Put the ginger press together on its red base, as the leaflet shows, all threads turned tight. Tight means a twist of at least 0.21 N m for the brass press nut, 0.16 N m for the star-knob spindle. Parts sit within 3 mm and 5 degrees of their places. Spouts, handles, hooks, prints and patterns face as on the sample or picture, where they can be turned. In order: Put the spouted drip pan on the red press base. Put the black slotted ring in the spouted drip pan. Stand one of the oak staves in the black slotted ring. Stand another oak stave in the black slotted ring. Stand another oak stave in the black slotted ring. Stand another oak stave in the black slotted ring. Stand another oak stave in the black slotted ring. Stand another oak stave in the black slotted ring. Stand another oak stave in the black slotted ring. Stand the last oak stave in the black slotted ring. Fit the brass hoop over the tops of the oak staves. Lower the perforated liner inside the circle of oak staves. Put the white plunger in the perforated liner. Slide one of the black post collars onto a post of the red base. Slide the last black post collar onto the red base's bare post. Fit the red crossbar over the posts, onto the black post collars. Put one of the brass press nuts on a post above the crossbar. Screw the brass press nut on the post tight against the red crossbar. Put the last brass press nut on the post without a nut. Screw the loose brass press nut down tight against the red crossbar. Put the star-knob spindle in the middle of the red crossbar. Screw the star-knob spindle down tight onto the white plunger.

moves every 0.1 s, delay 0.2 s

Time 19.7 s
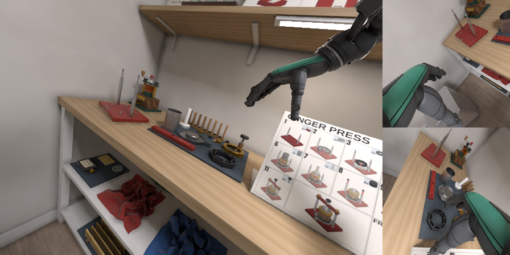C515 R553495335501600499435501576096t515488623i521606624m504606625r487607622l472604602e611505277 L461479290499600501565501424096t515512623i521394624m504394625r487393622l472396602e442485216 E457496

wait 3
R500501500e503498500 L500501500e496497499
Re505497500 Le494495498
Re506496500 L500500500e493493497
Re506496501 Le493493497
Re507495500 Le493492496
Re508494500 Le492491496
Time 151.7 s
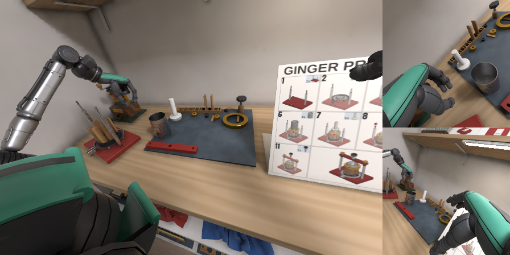C535 R547523275452577541486447584096t515488623i521606624m504606625r487607622l472604602e606540168 L431545379504600500437502422018t515469625i524437625m506437626r490460566l478461559e391540295 E546526

L543504513504518502500
L543505513504518502500
L543505513504518502500
L543505513504518502500
L543505513504518502500
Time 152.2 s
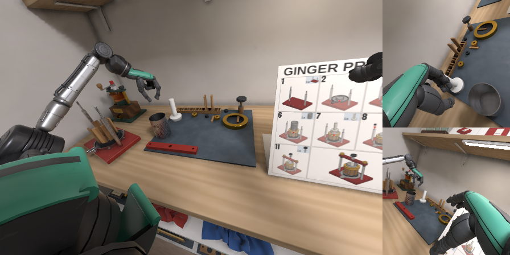C535 R547524275452577541486447584096t515488623i521606624m504606625r487607622l472604602e606540168 L454548387499600505415502448018t515469625i524437625m506437626r490460566l478461559e399536309 E546526

L544505513504518502500
L544505514505518502500
L544505513505518501500
L544506513505518500500
L544506514505518500500
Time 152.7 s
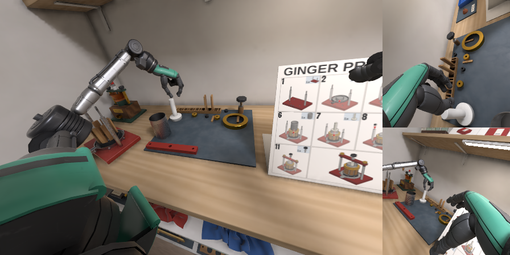C535 R547524275452577541486447584096t515488623i521606624m504606625r487607622l472604602e606540168 L477551394498599513402501479018t515469625i524437625m506437626r490460566l478461559e414533322 E546526

L544506514505518500500
L544506514505518500500e542493518
L543506513505518500500
L541506512505516500500
L534509510504514500500
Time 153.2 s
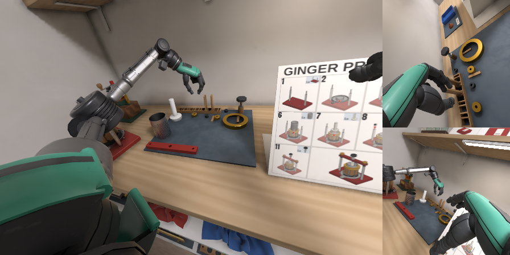C535 R547524275452577541486447584096t515488623i521606624m504606625r487607622l472604602e606540168 L500555402503598521401500512018t515469625i524437625m506437626r490460566l478461559e436530332 E546526

L526509508503511500500
L516508505502506500500
L508506503501503500500
L502503501
hold
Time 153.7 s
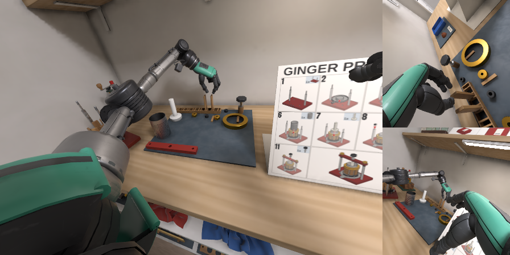C535 R547524275452577541486447584096t515488623i521606624m504606625r487607622l472604602e606540168 L515559407507597524405499532018t515469625i524437625m506437626r490460566l478461559e452530335 E546526

hold
L500502501501500500500
L500504501
L499507501
L499509501500499499500
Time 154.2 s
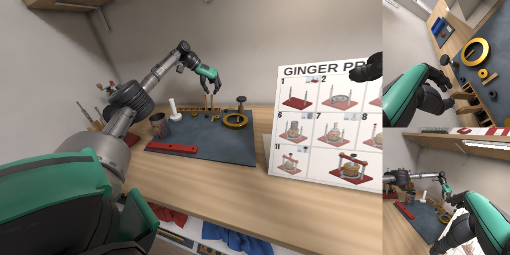C535 R547524275452577541486447584096t515488623i521606624m504606625r487607622l472604602e606540168 L515560407507597525405499533018t515469625i524437625m506437626r490460566l478461559e452530335 E546526

L499511501
L499511500
L500508499
L500505500
L500502500
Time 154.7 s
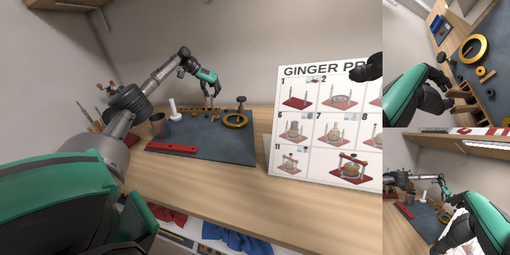C535 R547524275452577541486447584096t515488623i521606624m504606625r487607622l472604602e606540168 L515566407508596525405499532018t515469625i524437625m506437626r490460566l478461559e450533335 E546526

hold
hold
Lt500497500i500503500m500504500
Lt500494500i500505500m500506500
Li500505500
